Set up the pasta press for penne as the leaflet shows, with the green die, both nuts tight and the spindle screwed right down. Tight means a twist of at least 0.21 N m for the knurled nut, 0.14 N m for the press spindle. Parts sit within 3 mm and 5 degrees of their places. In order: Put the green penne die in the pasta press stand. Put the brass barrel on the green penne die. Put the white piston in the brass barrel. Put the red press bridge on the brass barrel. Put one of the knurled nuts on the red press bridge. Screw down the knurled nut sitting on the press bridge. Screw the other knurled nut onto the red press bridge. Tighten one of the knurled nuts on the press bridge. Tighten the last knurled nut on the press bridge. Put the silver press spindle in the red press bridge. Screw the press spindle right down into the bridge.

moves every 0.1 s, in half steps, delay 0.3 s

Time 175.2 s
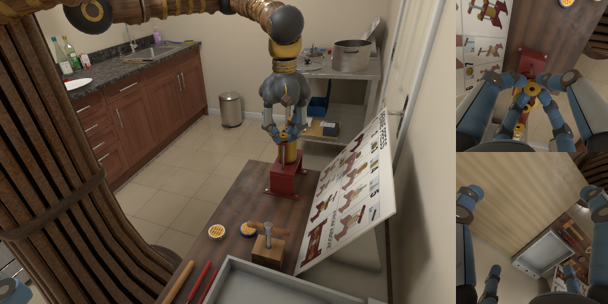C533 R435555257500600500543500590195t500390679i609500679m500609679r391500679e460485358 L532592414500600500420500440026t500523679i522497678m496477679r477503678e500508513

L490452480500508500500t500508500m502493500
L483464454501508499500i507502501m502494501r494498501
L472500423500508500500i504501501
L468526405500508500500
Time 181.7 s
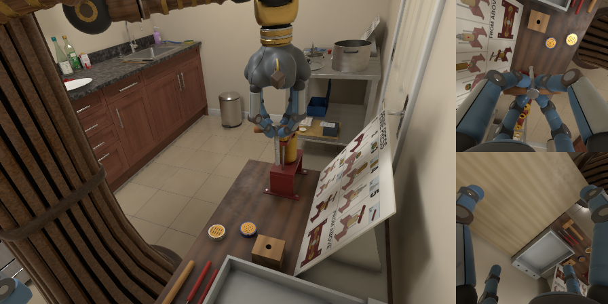C533 R435555257500600500543500590195t500390679i609500679m500609679r391500679e460485358 L524569384500600499421499438018t500520676i518502676m498482676r481499676e510498488

L528480591500490500500
L526486586503490500500t499487492i482488489m509518489r518513488
L525492579503490500500
L522500566500490500500
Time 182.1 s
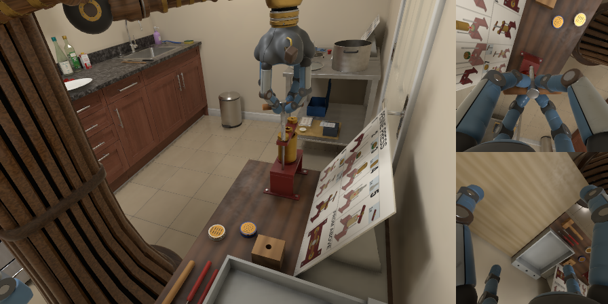C533 R435555257500600500543500590195t500390679i609500679m500609679r391500679e460485358 L531565405500600499426499433018t500520676i518502676m498482676r481499676e503497506

L514510549500490500500
L507516529503490500500i482488489m510518489r518514489
L501512510503492500500
L499506499
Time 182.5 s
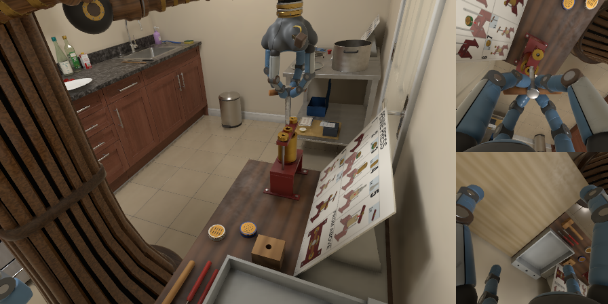C533 R435555258500600500543500590195t500390679i609500679m500609679r391500679e460485358 L537563423500600499432499427018t500520676i518501676m498482676r481499676e496496520

hold
Lt499486492i482487489m511518489
hold
hold
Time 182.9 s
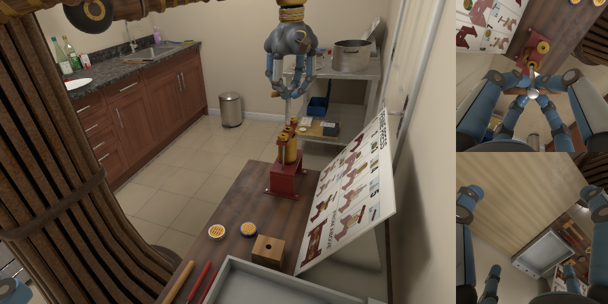C533 R435555257500600500543500590195t500390679i609500679m500609679r391500679e460485358 L538567427499600500436500423018t500520676i518502676m498482676r481499676e495497522

L496496498499498499500
L496496498
L494498500t499486492i482486489m512518489
L496500501
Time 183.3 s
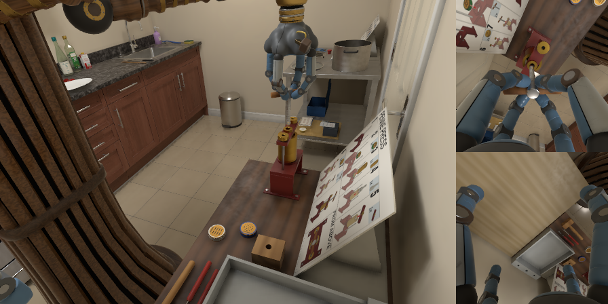C533 R435555258500600500543500590195t500390679i609500679m500609679r391500679e460485358 L538567427500600500436500423018t500520676i519501676m498482676r481499676e495497522

L496504501
L496508501
L497508500
L497508500
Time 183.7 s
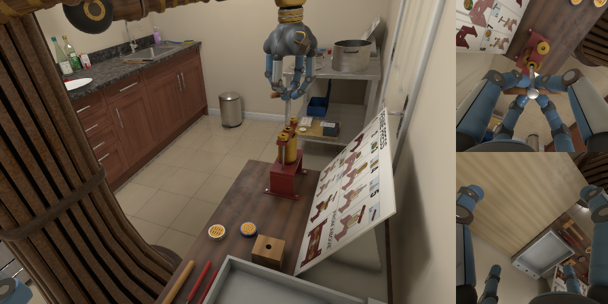C533 R435555257500600500543500590195t500390679i609500679m500609679r391500679e460485358 L538567427500600499436500423019t500520676i519501676m498481676r481499676e494498522

L496506498
L496504498t499486492i482486488m513518488
L499500499
L497500500500508500500t499487493i481486488m513519488
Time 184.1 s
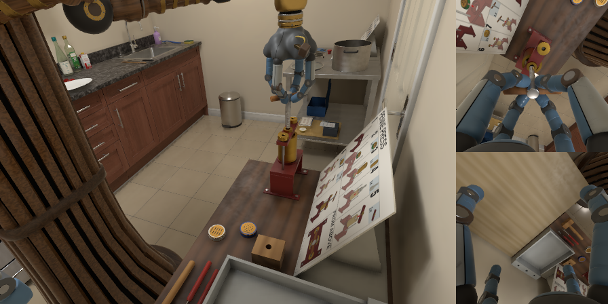C533 R435555258500600500543500590195t500390679i609500679m500609679r391500679e460485358 L538570427500600499436500423019t500520676i519501676m498481676r481499676e494499522

L497500500500542500500t499487492
L497500500501576499500t499487492
L497500500501590499500t499487492m514519488e503514497
L497498500500594500500t499487492
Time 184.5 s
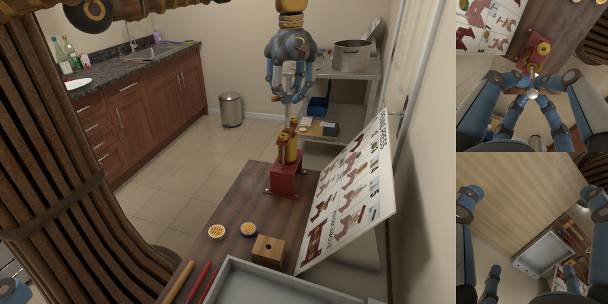C533 R435555257500600500543500590195t500390679i609500679m500609679r391500679e460485358 L538570427500600499431499427019t500520676i519501676m499481676r481499676e495499522

L497498500500594500500t499487492
L497498500500594500500t499487492
L497498500500586500500t499487492
L497494500499550499500t499487492
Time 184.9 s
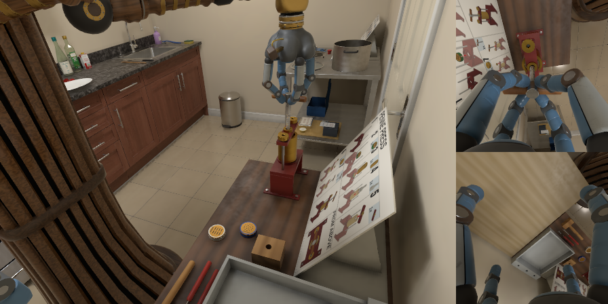C533 R435555257500600500543500590195t500390679i609500679m500609679r391500679e460485358 L538570427499600500401499488019t500520676i519501676m499481676r481499676e495501522

L497490500t499487492
Lt499487492
L497490500501500499500t499487492
Lt499486492
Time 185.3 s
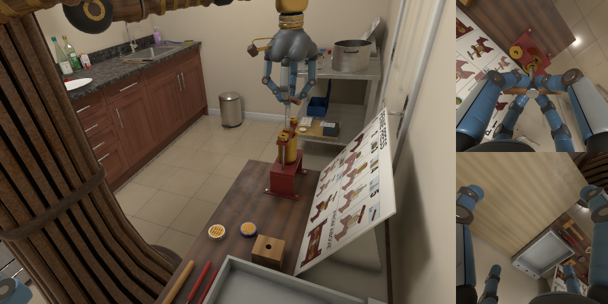C533 R435555257500600500543500590195t500390679i609500679m500609679r391500679e460485358 L538570427499600499407500537019t500520676i519501676m499481676r481499676e495501522

Lt499486492
Lt499486492i481486487
Lt499486492
Lt499486492
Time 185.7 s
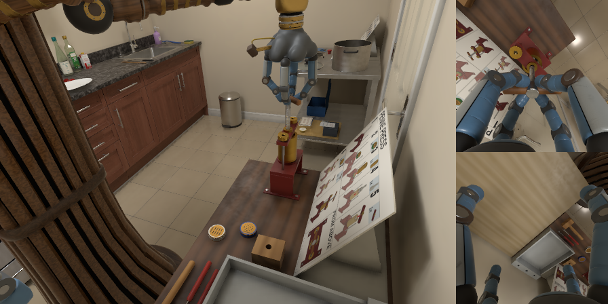C533 R435555257500600500543500590195t500390679i609500679m500609679r391500679e460485358 L538570427500600500407500538019t500520676i519501677m499481676r481499676e495501522

Lt499486492i481486488
Lt499486492
Lt499486492
Lt499486492
Lt499486492
Lt499486492i481486487
Lt499486492
Lt498486492
